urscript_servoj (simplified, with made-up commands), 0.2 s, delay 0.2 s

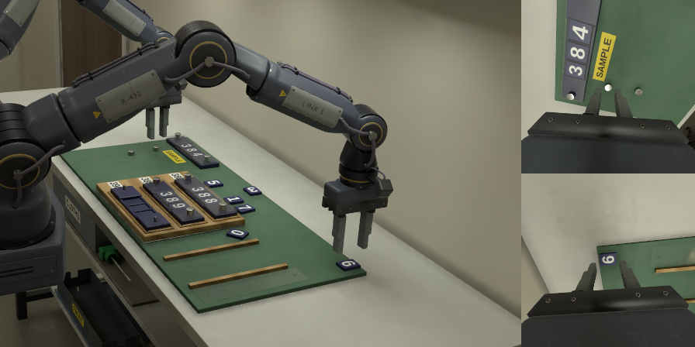R joints 4 60 -23 51 1 66 75, 628 -356 57, 0 0 -100, -100 1 0, 43. L joints 18 43 5 82 -29 53 -77, 533 341 56, 0 0 -100, -98 -18 0, 24. Torso joints 469. Base. Camera -213 -1474 726, 46 81 -36, 88 -48 6
right: servoj([0.0717, 1.0487, -0.4082, 0.8890, 0.0148, 1.1473, 1.3100])
right: rq_move(155)
left: servoj([0.3129, 0.7530, 0.0873, 1.4304, -0.5058, 0.9328, -1.3452])
left: rq_move(200)
set_torso([0.469])
set_base([0.000, 0.000, 0.0000])

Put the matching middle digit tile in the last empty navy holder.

right: servoj([0.0727, 1.0508, -0.4085, 0.8966, 0.0144, 1.1336, 1.3101])
left: servoj([0.3128, 0.7534, 0.0873, 1.4295, -0.5057, 0.9337, -1.3454])
set_base([0.000, 0.000, -0.0002])
